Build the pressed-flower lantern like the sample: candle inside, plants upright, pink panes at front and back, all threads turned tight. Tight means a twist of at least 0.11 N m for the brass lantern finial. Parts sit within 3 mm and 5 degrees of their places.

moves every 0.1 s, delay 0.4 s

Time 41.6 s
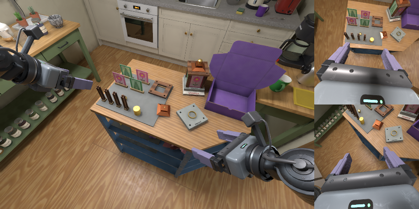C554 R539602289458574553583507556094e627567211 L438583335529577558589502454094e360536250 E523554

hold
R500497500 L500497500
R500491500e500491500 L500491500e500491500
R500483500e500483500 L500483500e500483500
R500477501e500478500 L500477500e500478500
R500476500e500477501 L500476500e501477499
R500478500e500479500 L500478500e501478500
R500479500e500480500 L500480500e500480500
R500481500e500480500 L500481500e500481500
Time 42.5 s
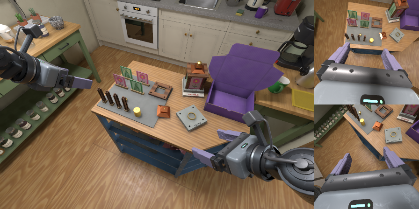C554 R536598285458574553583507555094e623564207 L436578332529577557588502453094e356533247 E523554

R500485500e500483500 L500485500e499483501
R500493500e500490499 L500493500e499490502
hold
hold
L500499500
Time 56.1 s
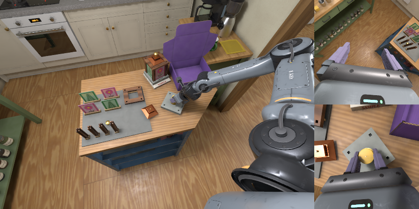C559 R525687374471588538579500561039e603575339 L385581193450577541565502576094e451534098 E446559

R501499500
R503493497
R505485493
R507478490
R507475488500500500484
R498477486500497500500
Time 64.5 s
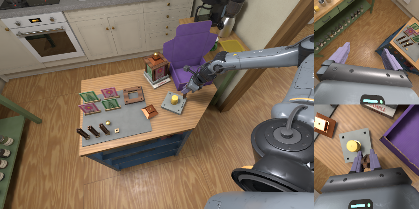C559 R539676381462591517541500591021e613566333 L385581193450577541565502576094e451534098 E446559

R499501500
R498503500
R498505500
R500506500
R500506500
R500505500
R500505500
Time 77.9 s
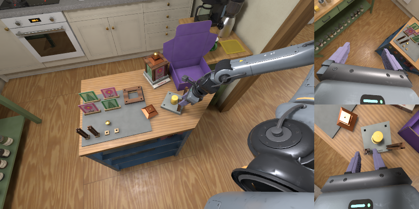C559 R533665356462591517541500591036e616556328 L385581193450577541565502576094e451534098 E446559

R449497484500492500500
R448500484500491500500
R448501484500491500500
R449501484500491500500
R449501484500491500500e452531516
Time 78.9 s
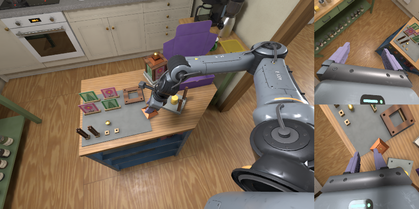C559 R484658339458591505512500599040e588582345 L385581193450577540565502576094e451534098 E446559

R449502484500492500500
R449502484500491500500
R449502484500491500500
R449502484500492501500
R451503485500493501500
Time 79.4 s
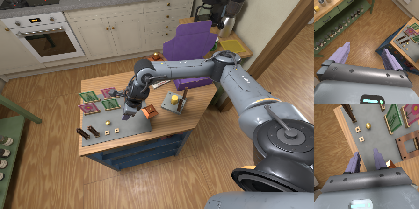C559 R458659331458591499498500600040e559593347 L385581193450577540565502576094e451534098 E446559

R454505486500493500500
R463506489501494500500
R475507493
R487507497
hold
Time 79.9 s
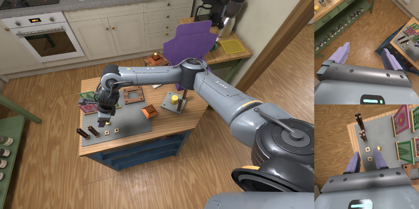C559 R428661322459591491480501598040e531596341 L385581193450577540565502576094e451534098 E446559

hold
hold
hold
R497507499
R493515498
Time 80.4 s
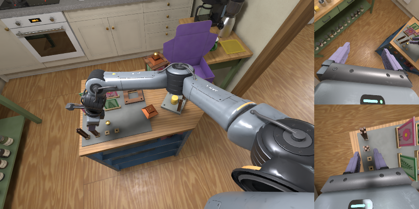C559 R418664319460591490476500597040e519596335 L385581193450577540565502576094e451534098 E446559

R490521497
R489524498500499500500
R490524497
R491521497
R492516498
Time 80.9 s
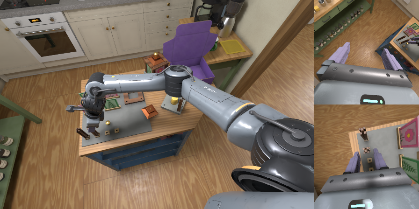C559 R416668318460591490476500597040e517597334 L385581193450577541565502576094e451534098 E446559

R494512499
R498507500
hold
R500500500
R500500500500500500469
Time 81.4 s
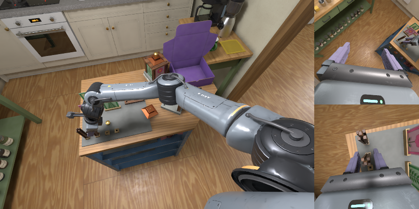C559 R411679317460591490475500597040e512601328 L385581193450577540565502576094e451534098 E446559

hold
hold
hold
hold
hold
R500498500
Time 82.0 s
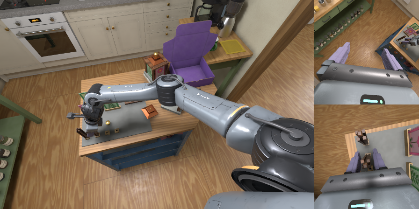C559 R411681317460591490475500597029e511602327 L385581193450577541565502576094e451534098 E446559

R500491500
R500482501
R504479504500501500500
R511482508
R523486515499504500500
R533490523499506500500
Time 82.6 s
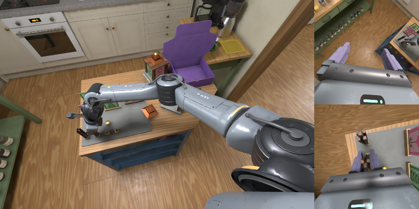C559 R411679317460591490475500597021e511601328 L385581193450577541565502576094e451534098 E446559

R541494528500507500500
R543494530500508500500
R545496530500508500500
R544497530500508500500
R544498530500508499500
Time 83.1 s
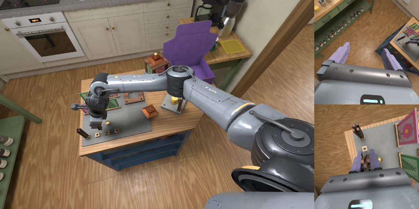C559 R420670324459591492481500598021e522599336 L385581193450577541565502576094e451534098 E446559

R544497531500508499500
R544498531500508500500
R545499531500508500500
R545500530500508500500
R544499531500508500500
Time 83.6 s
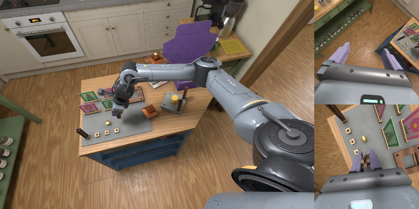C559 R445668340458591499497500600021e547597345 L385581193450577541565502576094e451534098 E446559

R544500530499508500500
R544501531500508500500
R544501531500508500500
R545502530500508500500
R545503530500509500500
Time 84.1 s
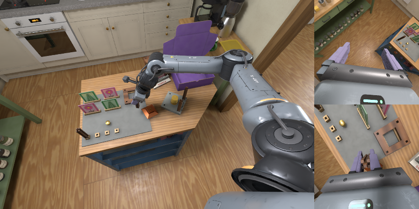C559 R467667356459591505511500599021e571591347 L385581193450577541565502576094e451534098 E446559

R544504530500509500500
R544506531500508500500
R543508530500507500500
R537510525501506500500
R528512519501505500500
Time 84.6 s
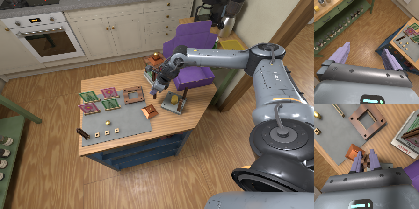C559 R494668375460591512528500596021e589583345 L385581193450577541565502576094e451534098 E446559

R516513510500503500500
R505511504
R500507501
hold
hold
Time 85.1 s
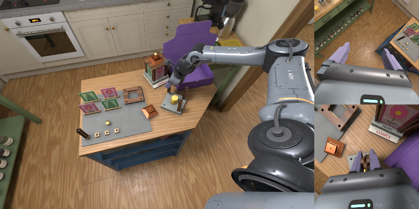C559 R515673390462591517540500592021e599577341 L385581193450577541565502576094e451534098 E446559

hold
R500500499
R501502499
R501504499
R500505500
R500506500
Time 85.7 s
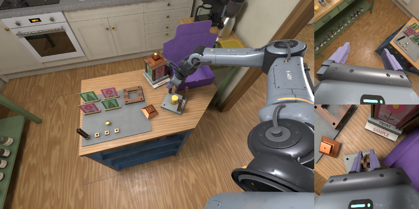C559 R517676391462591517541500591021e598578341 L385581193450577541565502576094e451534098 E446559

R500506500
R500505500
R500505500
R500504500
hold
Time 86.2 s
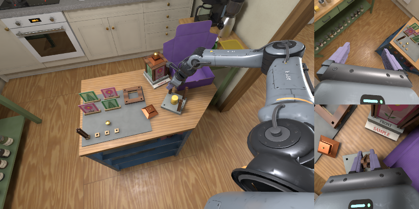C559 R517678390462591517541500591021e598579341 L385581193450577541565502576094e451534098 E446559

R500500500
hold
hold
hold
hold
hold
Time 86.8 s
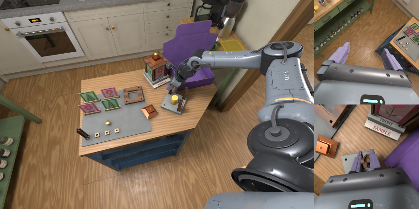C559 R517680390462591517541500591021e597580342 L385581193450577541565502576094e451534098 E446559

R500500500500500500515
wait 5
R501496499
R505488497
R509478496
R513470495
R510467493500500500504
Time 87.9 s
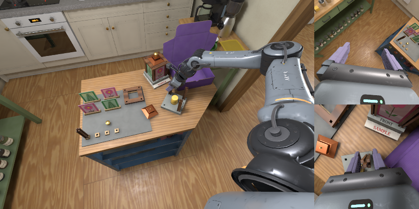C559 R517680390462591517541500591036e597580342 L385581193450577541565502576094e451534098 E446559

R500469491500499500500
R485474487500497500500
R471480480499495500500
R461487474499493500500
R455492472500492500500
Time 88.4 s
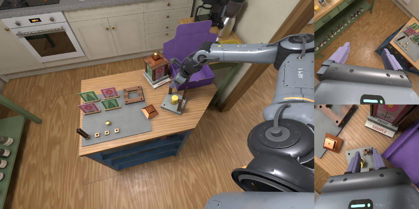C559 R522667388462591517541500591036e604571339 L385581193450577541565502576094e451534098 E446559

R453496471500492500500
R453498471500493500500
R453499472500493500500
R453501472500492500500
R453502471500492500500e459518509
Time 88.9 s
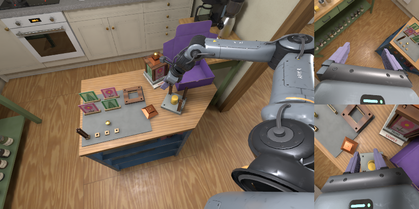C559 R508657378460591514533500594040e600574341 L385581193450577540565502576094e451534098 E446559

R453501472500492500500e458516507
R453501472500492500500
R453503471500493500500
R453503472500493500500
R453502472500492500500
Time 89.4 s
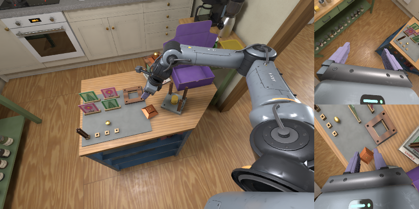C559 R479657360459591507517500599040e580586347 L385581193450577540565502576094e451534098 E446559

R454502472500492500500
R453502472500492500500
R453502472500493500500
R453502472500493500500
R454503472500492501500
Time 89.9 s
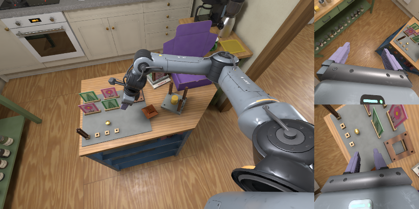C559 R453658344458591501502500600040e555595347 L385581193450577540565502576094e451534098 E446559

R454504472500492501500
R454504473500493500500
R456504475500494500500
R464506480500495500500
R476508487
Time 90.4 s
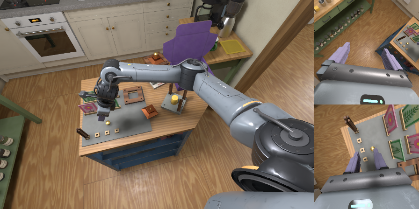C559 R427660328459591494487500599040e528597340 L385581193450577540565502576094e451534098 E446559

R487507493501499501500
R495503498
R499501500500500500500
hold
hold
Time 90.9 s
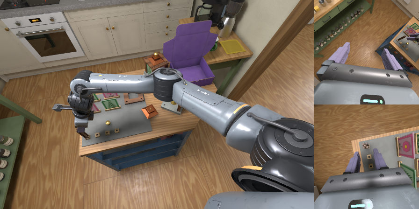C559 R406663316460591490477501597040e507595327 L385581193450577540565502576094e451534098 E446559

R497507500
R494515499
R491521497
R489524497
R490523497
